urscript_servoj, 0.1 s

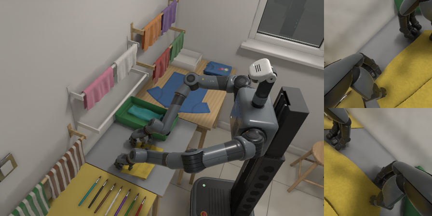R joints 77 30 -101 82 44 -58 100, 652 -12 18, -3 0 -100, 99 -16 -3, 36, tips 16 21 123, 26 74 125, 6 74 125, -15 73 121. L joints 83 47 -115 80 70 -18 47, 692 157 17, -4 1 -100, -90 43 4, 37, tips 16 -20 124, 26 -73 125, 6 -74 124, -15 -72 121. Torso joints 616. Base. Camera 465 1039 1346, 4 -73 -68, -99 -12 7
servoj([1.3452, 0.5318, -1.7568, 1.4309, 0.7706, -1.0195, 1.7437]) # right
rq_move(159) # right
set_thumb([0.016, 0.021, 0.123]) # right
set_index([0.026, 0.074, 0.125]) # right
set_middle([0.006, 0.074, 0.125]) # right
set_ring([-0.015, 0.073, 0.121]) # right
servoj([1.4549, 0.8238, -2.0128, 1.3910, 1.2130, -0.3062, 0.8274]) # left
rq_move(158) # left
set_thumb([0.016, -0.020, 0.124]) # left
set_index([0.026, -0.073, 0.125]) # left
set_middle([0.006, -0.074, 0.124]) # left
set_ring([-0.015, -0.072, 0.121]) # left
set_torso([0.616])
set_base([0.000, 0.000, 0.0000])

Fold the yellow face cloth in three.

servoj([1.3421, 0.5281, -1.7581, 1.4274, 0.7678, -1.0185, 1.7459]) # right
rq_move(182) # right
set_thumb([0.017, 0.028, 0.122]) # right
set_index([0.026, 0.070, 0.125]) # right
set_middle([0.006, 0.070, 0.124]) # right
set_ring([-0.014, 0.069, 0.121]) # right
servoj([1.4608, 0.8139, -2.0351, 1.3820, 1.2273, -0.2920, 0.8262]) # left
rq_move(224) # left
set_thumb([0.019, -0.044, 0.118]) # left
set_index([0.025, -0.061, 0.122]) # left
set_middle([0.006, -0.067, 0.123]) # left
set_ring([-0.015, -0.069, 0.121]) # left
set_torso([0.617])
set_base([0.000, 0.000, 0.0001])
